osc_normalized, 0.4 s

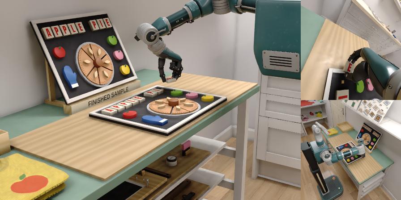R 555 -131 65, -1 -4 -100, -36 -93 4, 37, tips 15 19 124, 24 70 125, 6 71 125, -10 42 56, -22 42 51. Base. Camera -313 1205 480, 56 -77 -30, -81 -58 -2

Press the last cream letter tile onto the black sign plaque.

[0.011, 0.075, 0.004, 0.003, -0.001, 0.746, 0.54, 0.000, 0.000, 0.000, 0.000, 0.000, 0.000, 0.000, 0.000, 0.000, 0.000, 0.000, 0.000, 0.000, 0.000, 0.000, 0.000, 0.000, 0.000]
